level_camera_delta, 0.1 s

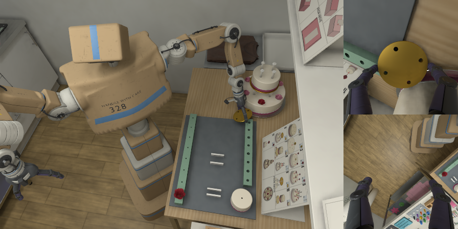R -557 836 328, 0 100 0, 88 0 48, 126, tips 0 -74 146, 0 74 147. L 281 1286 894, 21 94 -28, -13 31 94, 111, tips 0 69 145, 0 -59 147. Base. Camera 1322, -9 81 58, 99 11 0

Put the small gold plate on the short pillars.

R500500500500500500500 L500501499497500500482t500475503i500530500 B500500500
